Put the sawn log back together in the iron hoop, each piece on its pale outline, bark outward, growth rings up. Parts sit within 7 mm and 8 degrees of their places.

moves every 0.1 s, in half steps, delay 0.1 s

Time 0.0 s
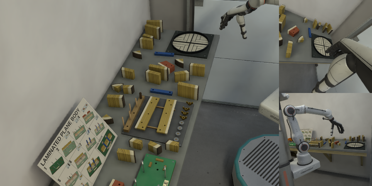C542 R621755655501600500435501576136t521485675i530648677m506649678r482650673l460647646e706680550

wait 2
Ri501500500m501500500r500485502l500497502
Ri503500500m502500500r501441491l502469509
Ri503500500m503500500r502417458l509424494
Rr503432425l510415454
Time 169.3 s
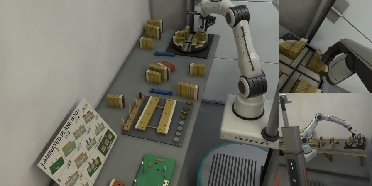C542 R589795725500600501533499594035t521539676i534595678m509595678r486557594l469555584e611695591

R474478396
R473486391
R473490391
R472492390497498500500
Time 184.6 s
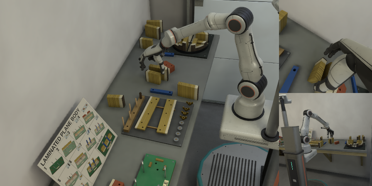C542 R496799630501600500412501547114t521499677i534634678m509634678r486557594l469555584e602683559

R502524496
R502512496
hold
hold
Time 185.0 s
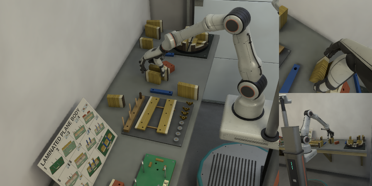C542 R496803630501600500412501547114t521499677i534634678m509634678r486557594l469555584e601684560

R501500494
hold
Rt500506500i500495500m500494500
Rt500511500i500490500m500489500
Rt500512500i500489500m500488500
Rt500511500i500489500m500490500
Rt500502500i499500500m500501500r500500499
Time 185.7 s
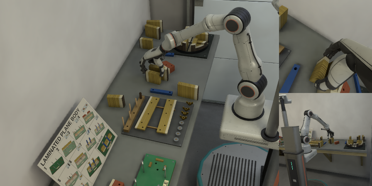C542 R496803630501600500412501547094t522508677i534625678m509623678r486557594l469555584e601684560

Rt500508500i499498500m500500499r500500496l501501497
Rt501515500i499496500m500497499l501501496
Ri499494500m500495499r500500496
R500490497t501516500i499489500m500490500r500500496l501501496
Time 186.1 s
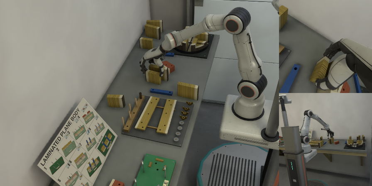C542 R496803630501600500412501547093t521510677i534626678m509623677r486557590l470556581e601684560

R500476497m500490499r500500496
R502454496r500501496l501501497
R502434496t501517499m500492499r500501496l500501497
R500414497
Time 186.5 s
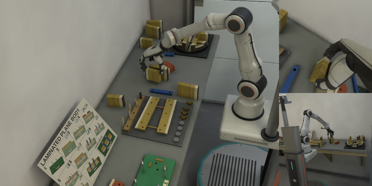C542 R496794630501600500412501547092t521510677i534624678m509622678r486558585l470558576e604682557

R501404494r499501496l500501497
R501406494
R501414494r499501497l500501497
R499430496
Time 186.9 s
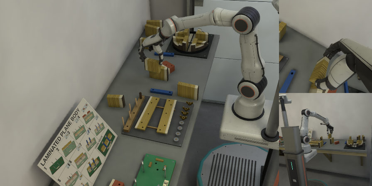C542 R496777630501600500412500547092t522510677i534624678m509622678r486558581l469559574e609681554

R499452496r500502499
R502472496
R502488496
hold
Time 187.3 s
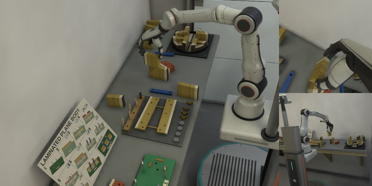C542 R496767630501600500412501547092t522510676i534624678m509622678r486560580l469559572e611680552

hold
B501499500
B507494500
B518484501
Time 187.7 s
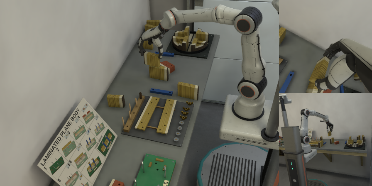C542 R496767631501600500412501547092t522510676i534624678m509622678r486560580l469559572e611680553

B530472502
B543459501
B554449502
B561443502
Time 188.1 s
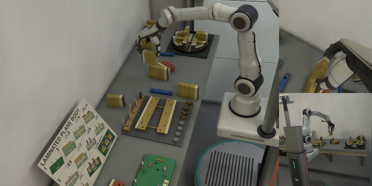C542 R492767637501600500412501547092t522510676i534624678m509622678r486560580l469559572e608680558

B562442500
B556446501
hold
R489512523497500500500
